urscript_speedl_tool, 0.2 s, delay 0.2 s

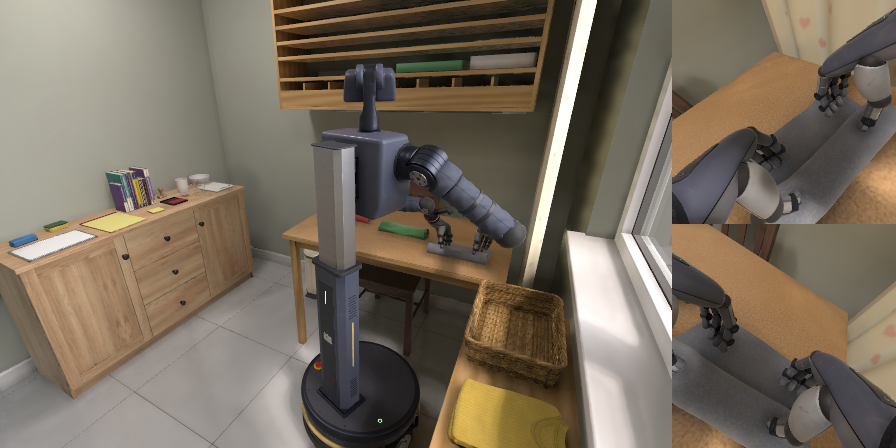R 599 707 1352, -21 98 -3, 46 12 88, 41, tips 15 19 124, 21 75 125, 4 75 125, -13 75 121, -28 77 109. L 483 708 1416, 9 96 -26, -72 -12 -68, 41, tips 15 -19 124, 21 -75 125, 4 -75 125, -13 -75 122, -27 -77 109. Base. Camera 788, -1 39 92, 100 3 0

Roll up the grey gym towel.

speedl(in_tool([0.009, -0.042, -0.044, -0.09, 0.00, -0.02]), a=5) # right
rq_move(147) # right
set_thumb([0.000, 0.000, 0.000]) # right
set_index([0.000, 0.000, 0.000]) # right
set_middle([0.000, 0.000, 0.000]) # right
set_ring([0.000, 0.000, 0.000]) # right
set_little([0.000, 0.000, 0.000]) # right
speedl(in_tool([0.023, 0.042, -0.042, 0.08, -0.03, 0.02]), a=5) # left
rq_move(147) # left
set_thumb([0.000, 0.000, 0.000]) # left
set_index([0.000, 0.000, 0.000]) # left
set_middle([0.000, 0.000, 0.000]) # left
set_ring([0.000, 0.000, 0.000]) # left
set_little([0.000, 0.000, 0.000]) # left
set_base([0.000, 0.000, 0.00])
